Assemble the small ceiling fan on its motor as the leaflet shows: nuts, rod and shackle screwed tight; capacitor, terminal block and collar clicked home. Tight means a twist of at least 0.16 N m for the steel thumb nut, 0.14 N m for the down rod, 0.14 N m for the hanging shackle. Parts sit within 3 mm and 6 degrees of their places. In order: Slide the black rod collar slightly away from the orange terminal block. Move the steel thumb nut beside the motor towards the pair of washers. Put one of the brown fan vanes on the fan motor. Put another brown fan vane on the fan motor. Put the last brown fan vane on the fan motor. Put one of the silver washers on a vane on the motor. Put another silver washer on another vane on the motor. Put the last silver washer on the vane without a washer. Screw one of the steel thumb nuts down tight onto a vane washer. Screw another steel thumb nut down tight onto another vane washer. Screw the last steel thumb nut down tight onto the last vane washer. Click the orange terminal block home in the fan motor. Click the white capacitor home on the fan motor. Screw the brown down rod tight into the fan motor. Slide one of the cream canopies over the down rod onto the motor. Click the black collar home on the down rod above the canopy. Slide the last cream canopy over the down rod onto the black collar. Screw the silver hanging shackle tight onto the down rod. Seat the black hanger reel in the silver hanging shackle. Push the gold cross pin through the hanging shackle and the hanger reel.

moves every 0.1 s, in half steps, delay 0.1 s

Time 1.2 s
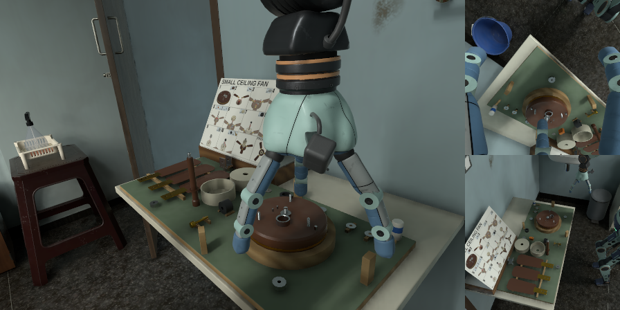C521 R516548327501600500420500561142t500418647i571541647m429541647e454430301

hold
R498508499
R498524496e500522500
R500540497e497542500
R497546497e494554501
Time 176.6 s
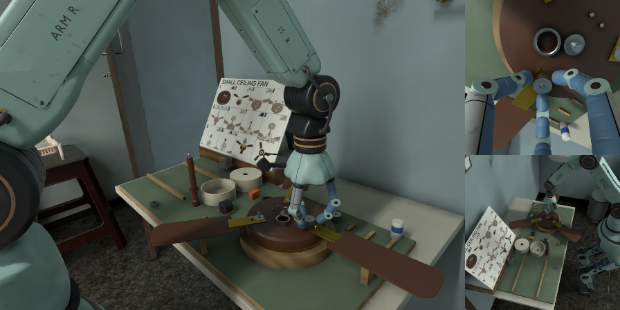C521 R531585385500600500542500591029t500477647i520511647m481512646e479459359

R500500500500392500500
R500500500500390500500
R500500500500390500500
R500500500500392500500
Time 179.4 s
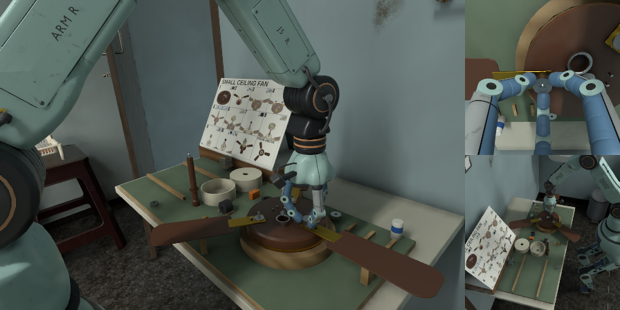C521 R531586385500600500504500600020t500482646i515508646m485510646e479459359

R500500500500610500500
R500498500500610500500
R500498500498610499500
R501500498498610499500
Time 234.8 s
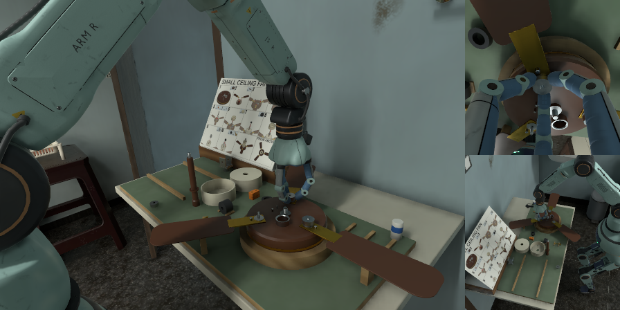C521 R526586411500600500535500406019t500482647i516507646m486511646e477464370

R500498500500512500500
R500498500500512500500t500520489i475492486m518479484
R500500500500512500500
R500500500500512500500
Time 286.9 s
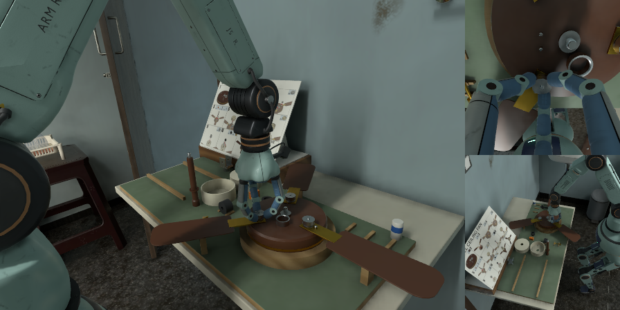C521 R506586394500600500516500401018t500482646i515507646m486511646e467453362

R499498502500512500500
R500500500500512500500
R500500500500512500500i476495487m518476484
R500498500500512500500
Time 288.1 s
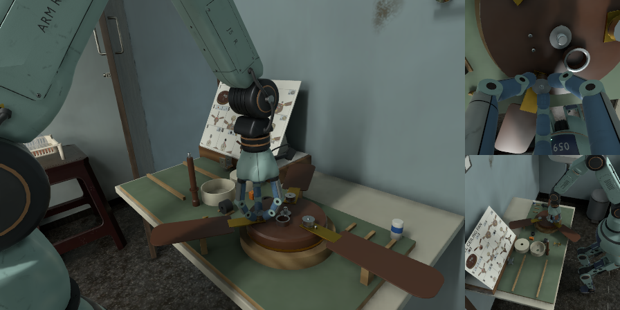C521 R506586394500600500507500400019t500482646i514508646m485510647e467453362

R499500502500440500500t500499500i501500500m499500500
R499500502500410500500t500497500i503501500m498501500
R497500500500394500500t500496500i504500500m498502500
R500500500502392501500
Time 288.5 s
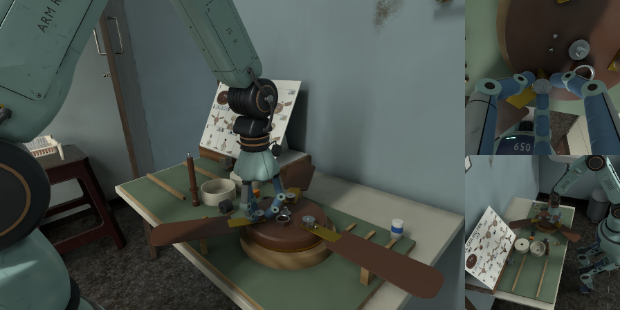C521 R506586394501600500567499426026t500478647i517510646m482511647e466453362

R500500500502390501500t500499500
R500500500500398500500
R500500500500436500500m499501500
Ri501501500
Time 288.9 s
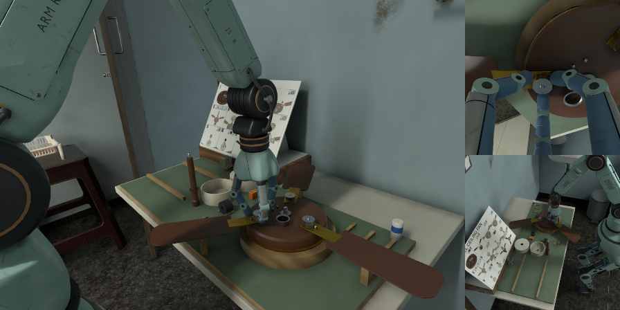C521 R506586394501600500597499475027t500478647i518510646m482512647e466453362

R500500500500496500500m499500499
R500500500
Rt500499500
Ri501501500
Rt500505500i496498500m503497500
R500500500500502500500
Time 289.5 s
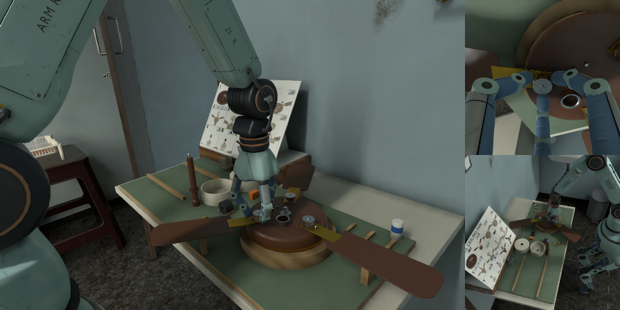C521 R506586394501600500597499477028t500478647i519511646m481512646e467453362

Rt500505500m503497500
R501500498500504500500t500500499i496498500m504498500
R501500498500506500500t500508497i492495496m508495496
R500500500500516500500t500515493i483490490m516490491
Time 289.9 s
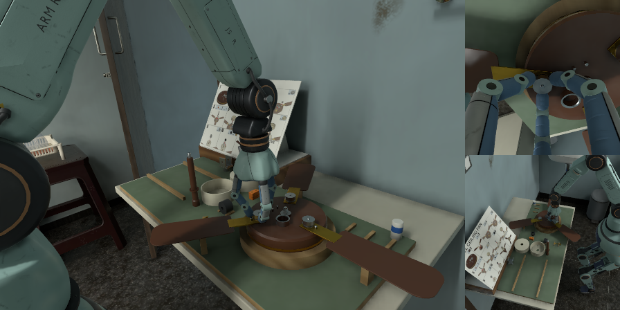C521 R506586394501600500597499474022t500480647i516509647m483510647e467453362

R500500500500528500500t500521489i476487484m522487485
R500500500500534500500i477488485
R500500500500536500500t500519490m520485486
R500498500500536500500i476490485
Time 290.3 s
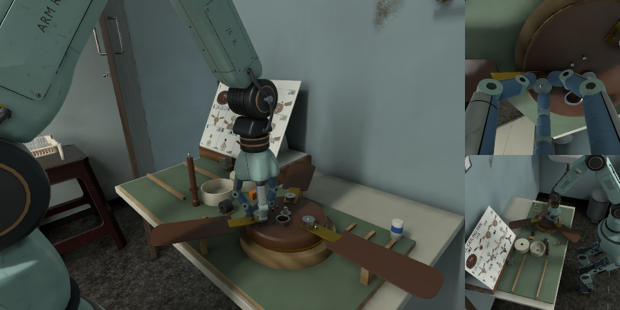C521 R506586394500600500589500455019t500483646i516506646m486511646e467453362

R502498501500534500500i475492485m518483486
R502498501500534500500
R503498500500534500500
R503498500500526500500i473495486m517482487
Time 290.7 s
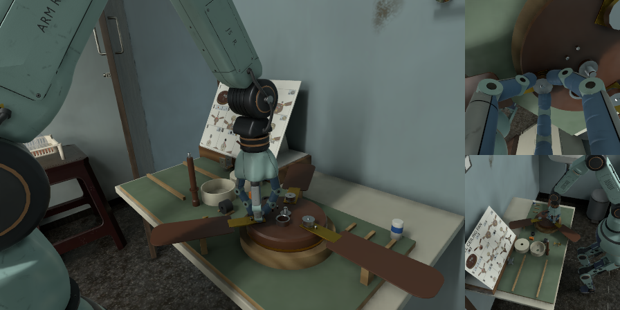C521 R506586394500600500573500432019t500483646i517504646m487511645e467453362

R502498501500516500500
R502498501500512500500i472496485m517481487
R503498500498512499500
R503500500498514499500i472497485m517481487
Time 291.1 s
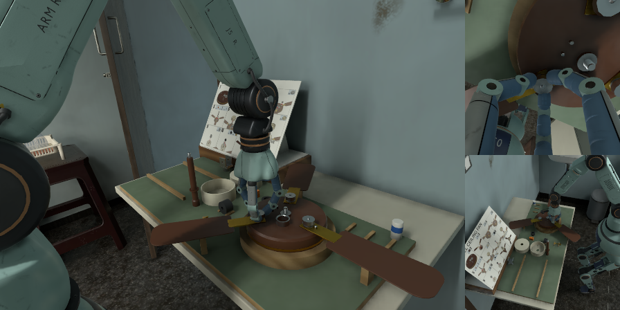C521 R506586394500600500566500425019t500483646i517505646m486510645e467453362

R500500500502496501500
hold
R500500500500496500500
hold
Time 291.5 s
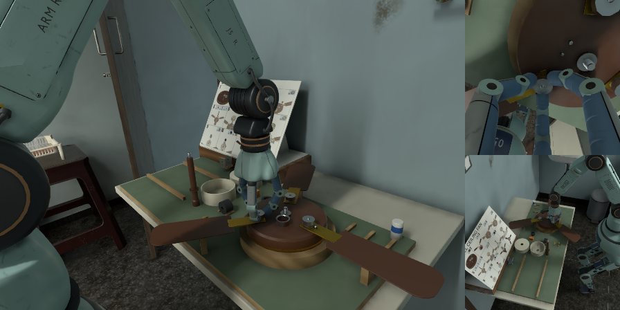C521 R506586394499600500567501426018t500483646i516506646m484508646e467453362

Ri472497485m519483486
R501500498500498500500t500509496i486496494m510491494
R501500498500490500500t500499500i500499500m501500500
R500500500500488500500t500498500i502501500m499501500
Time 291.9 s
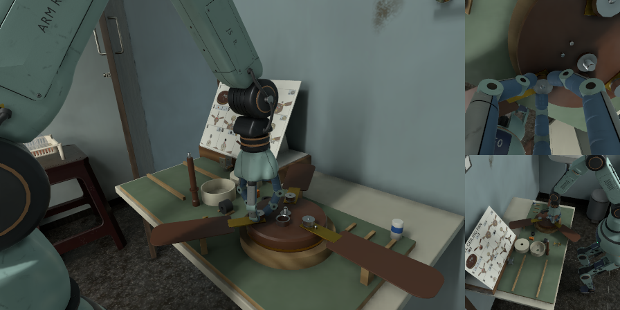C521 R506586394500600500569500428019t500483646i516506646m484508646e467453362

Rt500496500i503502500m497502500
R500500500t500494500i504504500m495503500
Rt500494500i504505500m495504500
Ri503504500m497503500
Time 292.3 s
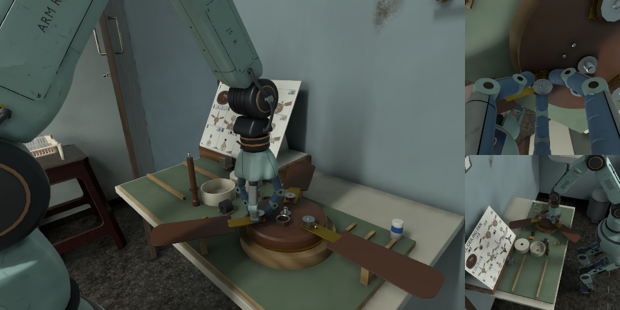C521 R506586394500600500572500431029t500477646i520509646m480510646e467453362

R499486502t500499500i500502500m500501500
R499462507500498500500t500501500
R501456531500492500500
R502472568500484500500
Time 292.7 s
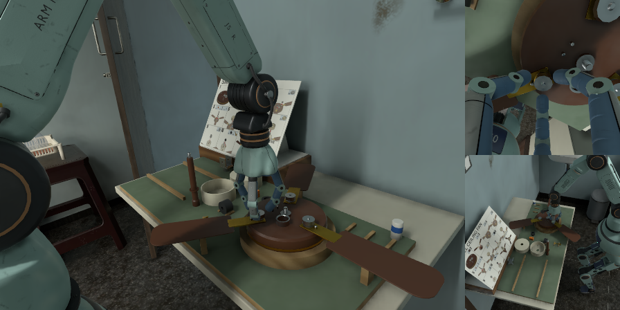C521 R506581396500600500573500431033t500475646i521512646m479512646e464451360

R502494599500478500500
R502512612500474500500
R501524614500472500500
R501532614501470498500
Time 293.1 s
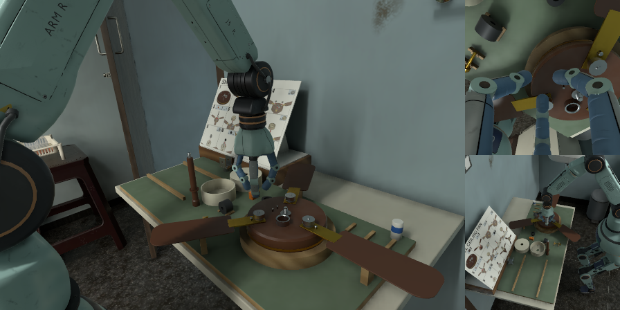C521 R506580417500600499583500445032t500476646i521512646m479512646e466458371

R500538608503472500500
R502540597502476501500
R502536581503482500500
R501528562503488500500
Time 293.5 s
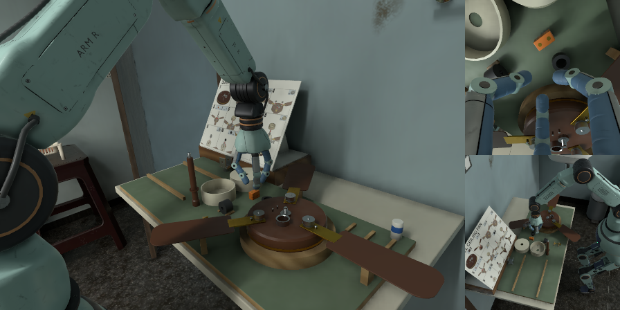C521 R506589441500600499593500463032t500476646i521512646m479512646e469471385

R500516538503492500500
R502508517
R500502503
hold
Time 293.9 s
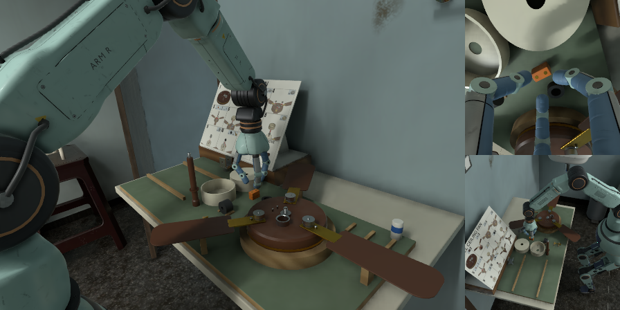C521 R506592446500600500594500466032t500476646i521512646m479512646e470475388

hold
R500520500
R500540500
R500544500
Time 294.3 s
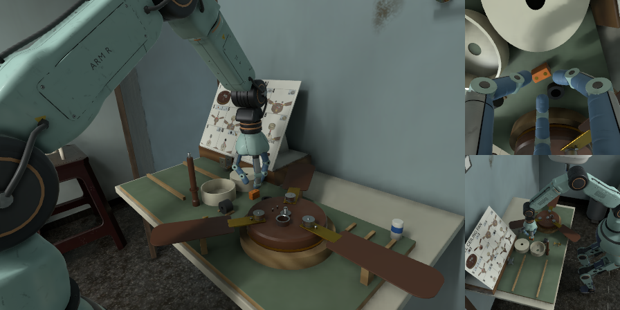C521 R506594446500600500594500466032t500476646i521512646m479512646e471477389

R500536500
R498520499
hold
R500500500
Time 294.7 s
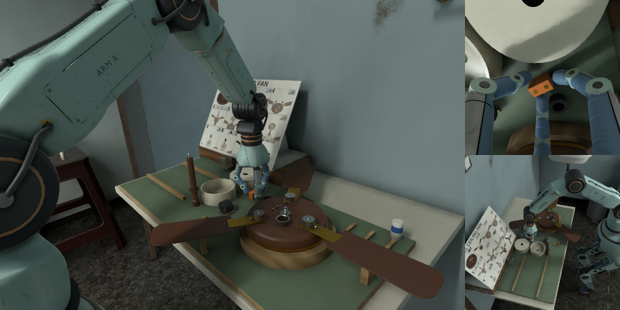C521 R506601446500600500594500466032t500476646i521512646m479512646e472480390

hold
Rt500504500i496498500m503498500
hold
Rt500504500m503498500
Rt500504500i496498500m504498500
